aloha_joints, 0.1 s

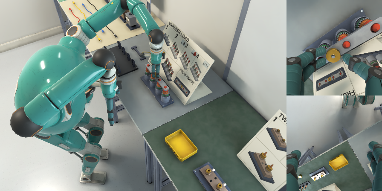R joints 37 136 25 106 -36 103 130, 328 -293 362, 0 0 -100, 0 100 0, 126, tips 0 -75 146, 12 74 147, -12 74 147. L joints 136 59 -98 100 -67 78 146, 505 104 144, 1 -2 -100, 15 99 -2, 31, tips 0 25 145, 12 -23 147, -12 -23 147. Torso joints 386. Base. Camera 479 -905 1144, -4 65 -76, 100 1 -4
[2.366, 1.033, -1.702, 1.748, -1.174, 1.363, 2.551, 0.25, 0.000, 0.025, 0.145, 0.012, -0.023, 0.147, -0.012, -0.023, 0.147, 0.642, 2.373, 0.430, 1.858, -0.631, 1.800, 2.269, 1.00, 0.000, -0.075, 0.146, 0.012, 0.074, 0.147, -0.012, 0.074, 0.147, 0.386, 0.000, 0.000, 0.000]

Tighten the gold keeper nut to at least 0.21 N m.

[2.394, 1.028, -1.750, 1.751, -1.158, 1.330, 2.770, 0.19, 0.000, 0.022, 0.145, 0.012, -0.019, 0.147, -0.012, -0.019, 0.147, 0.644, 2.373, 0.430, 1.856, -0.630, 1.802, 2.269, 1.00, 0.000, -0.075, 0.146, 0.012, 0.074, 0.147, -0.012, 0.074, 0.147, 0.385, 0.000, 0.000, 0.000]
